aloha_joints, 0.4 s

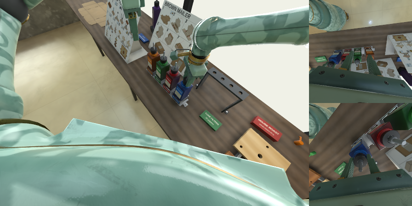R joints 108 20 -114 99 122 -82 167, 454 -67 176, 0 0 -100, 93 37 0, 37. L joints 104 36 -81 93 143 -129 44, 499 179 333, 0 0 -100, 87 49 0, 40. Torso joints 353. Base. Camera 121 14 568, 42 10 -90, 22 -97 0
[1.808, 0.627, -1.409, 1.619, 2.498, -2.254, 0.765, 0.36, 1.885, 0.344, -1.984, 1.726, 2.134, -1.429, 2.914, 0.34, 0.353, 0.000, 0.000, 0.000]

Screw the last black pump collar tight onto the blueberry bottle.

[1.808, 0.626, -1.409, 1.618, 2.498, -2.254, 0.765, 0.36, 1.871, 0.347, -1.966, 1.723, 2.131, -1.449, 2.819, 0.44, 0.353, 0.000, 0.000, 0.000]
